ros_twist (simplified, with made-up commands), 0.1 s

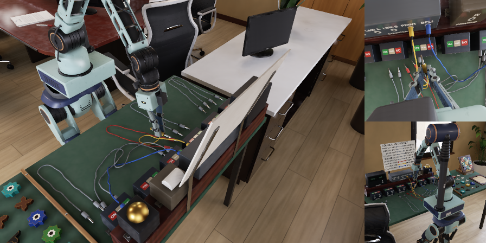R 545 -22 160, 17 2 -99, 13 -99 0, 12. Base. Camera 1016 -535 833, -43 60 -67, 79 61 3

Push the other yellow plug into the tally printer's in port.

twist: {linear: {x: 0.046, y: -0.233, z: 0.010}, angular: {x: 0.03, y: -0.04, z: -0.39}}
gripper: {position: 0.000}
cmd_vel: {linear: {x: 0.000, y: 0.000}, angular: {z: 0.00}}
